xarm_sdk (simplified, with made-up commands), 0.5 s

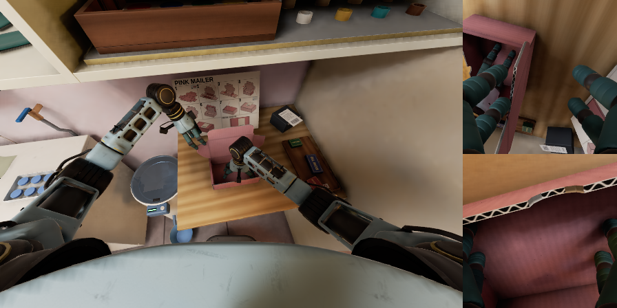R 433 -35 875, 0 0 -100, 7 100 0, 112, tips 19 -66 131, 19 66 130, -19 66 131, -19 -67 131. L 518 143 1041, -5 -34 -94, 92 36 -17, 60, tips 19 38 131, 19 -38 131, -19 -39 131, -19 38 131. Base. Head 0 58. Camera 121 1 1556, 53 0 -85, 0 -100 0
right.set_servo_cartesian([432.9, -34.8, 874.8, -179.9, -0.2, 176.1])
right.set_gripper_position(850)
right.move_thumb(18.7, -66.5, 131.0)
right.move_index(18.6, 66.1, 130.3)
right.move_middle(-18.6, 66.1, 131.3)
right.move_ring(-18.6, -66.6, 131.1)
left.set_servo_cartesian([517.7, 142.6, 1041.3, -169.5, 17.2, 114.3])
left.set_gripper_position(455)
left.move_thumb(18.7, 38.1, 131.3)
left.move_index(18.6, -37.9, 131.1)
left.move_middle(-18.6, -38.6, 130.9)
left.move_ring(-18.6, 37.9, 131.2)
base.move(0.0, 0.0, 0.0)
head.move(0.0, 58.0)

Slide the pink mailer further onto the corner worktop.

right.set_servo_cartesian([433.5, -34.9, 870.3, -179.8, -0.2, 176.4])
right.move_thumb(18.0, -64.8, 131.5)
right.move_index(18.6, 66.1, 131.3)
right.move_middle(-18.6, 66.0, 131.4)
right.move_ring(-18.6, -62.2, 132.9)
left.set_servo_cartesian([518.3, 142.2, 1040.8, -169.5, 17.2, 114.3])
left.set_gripper_position(457)
left.move_thumb(18.7, 38.3, 131.3)
left.move_index(18.6, -38.1, 131.1)
left.move_middle(-18.6, -37.6, 130.9)
left.move_ring(-18.6, 37.9, 131.1)
base.move(14.7, -2.4, 1.2)
